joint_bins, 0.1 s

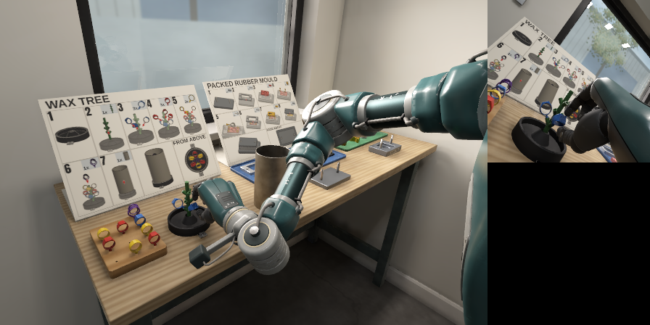R joints 71 25 -119 111 -20 -114 120, 547 -70 67, 76 -25 -60, 56 -21 80, 9, tips 15 30 124, 15 64 125, 7 43 71, -10 41 62, -21 39 57. Torso joints 680. Camera 142 303 414, 55 -73 -41, -79 -61 2

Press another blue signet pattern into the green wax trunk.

123 129 142 131 133 133 117 25 128 128 128 128 128 128 128 128 128 128 128 128 128 128 128 129
